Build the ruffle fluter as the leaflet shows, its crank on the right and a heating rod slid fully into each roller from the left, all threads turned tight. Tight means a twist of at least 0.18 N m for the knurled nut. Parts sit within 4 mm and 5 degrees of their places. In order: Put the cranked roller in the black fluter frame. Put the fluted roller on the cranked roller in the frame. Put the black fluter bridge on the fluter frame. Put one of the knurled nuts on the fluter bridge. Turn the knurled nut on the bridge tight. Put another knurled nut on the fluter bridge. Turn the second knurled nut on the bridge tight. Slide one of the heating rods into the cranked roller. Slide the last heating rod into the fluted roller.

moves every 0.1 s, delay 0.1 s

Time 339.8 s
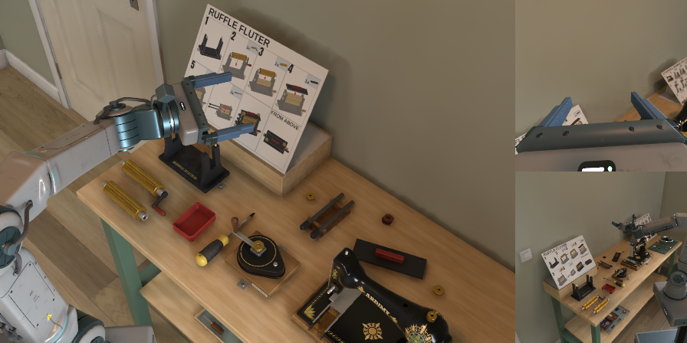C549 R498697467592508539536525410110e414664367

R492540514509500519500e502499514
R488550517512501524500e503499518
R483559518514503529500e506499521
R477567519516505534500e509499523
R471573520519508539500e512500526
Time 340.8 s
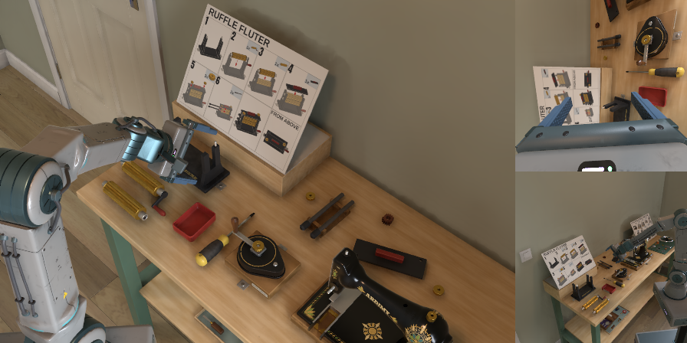C549 R472757485553572544452569445110e424664389

R438552517518538557500e532509525
R438540519516542557500e533510524
R442528520513544557500
R449518520511546556500
R458508521508547555500
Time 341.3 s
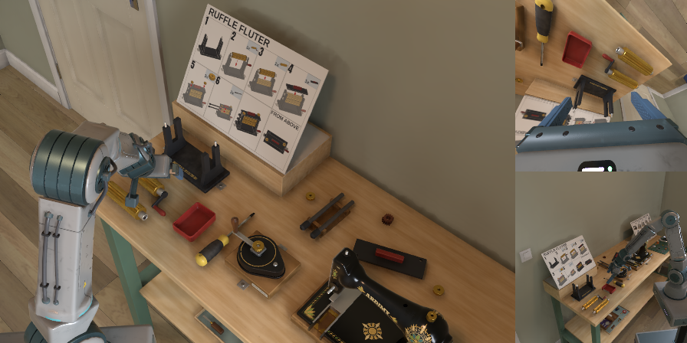C549 R442781494504586552402495516110e439669402

R466501522506547553500
R477495521504546551500
R486492519502543548500
R493490516500540544500e533516502
R499490513499537540500e527514500
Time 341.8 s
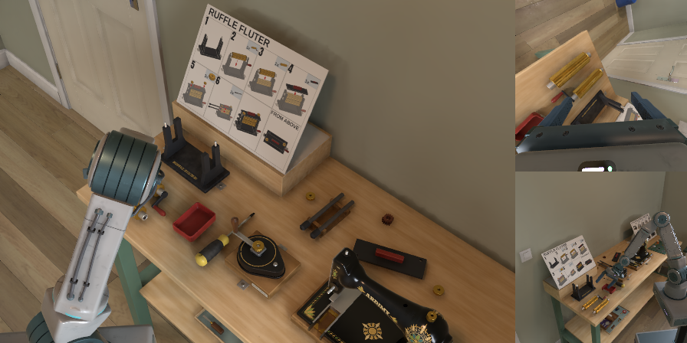C549 R426782505480570569483429568110e456677407

R503491511499534536500e524513499
R506493508499530532500
R507494505499525526500
R506495503499520521500
R505496502499515515500
